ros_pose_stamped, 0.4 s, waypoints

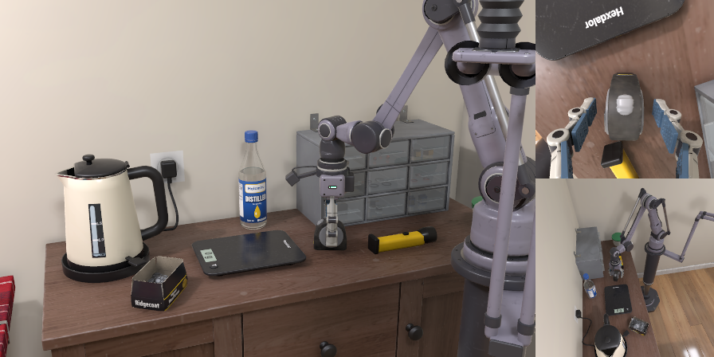R 361 -123 36, 0 0 -100, 38 -93 0, 72. Camera -49 1014 559, 42 -85 -31, -90 -44 -2
pose: {position: {x: 0.3610, y: -0.1229, z: 0.0365}, orientation: {x: -0.981, y: -0.192, z: 0.001, w: 0.001}}
gripper: {position: 0.0720}

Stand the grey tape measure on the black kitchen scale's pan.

pose: {position: {x: 0.3610, y: -0.1228, z: 0.0360}, orientation: {x: -0.981, y: -0.193, z: 0.001, w: 0.001}}
gripper: {position: 0.0252}
